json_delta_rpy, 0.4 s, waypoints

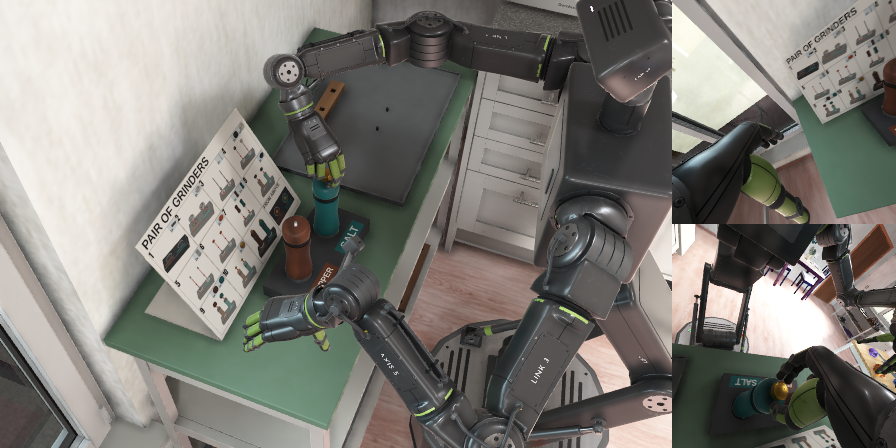R 514 -26 996, 0 0 -100, -78 63 0, 33, tips 15 23 124, 24 70 126, 7 71 126, -10 40 66, -21 39 59. L 475 369 1025, 0 0 -100, -100 0 0, 96, tips 15 12 123, 21 -106 124, 4 -106 125, -13 -107 122, -28 -104 102. Base. Camera 260 935 2085, 15 -60 -78, -97 -23 0

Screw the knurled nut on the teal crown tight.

{"right": {"position": {"x": 1.4, "y": -0.6, "z": -0.1}, "rotation": {"roll": 0.0, "pitch": -0.3, "yaw": -3.8}, "grip": 0.22, "thumb": {"thumb_x": 0.1, "thumb_y": 4.5, "thumb_z": 0.0}, "index": {"index_x": 0.1, "index_y": -7.9, "index_z": -0.8}, "middle": {"middle_x": 0.0, "middle_y": -6.5, "middle_z": -0.9}, "little": {"little_x": 0.2, "little_y": -0.1, "little_z": 0.0}}, "left": {"position": {"x": 0.1, "y": 0.6, "z": -0.3}}, "base": {"forward": 0.0, "left": -0.1, "turn_left": 0.0}}
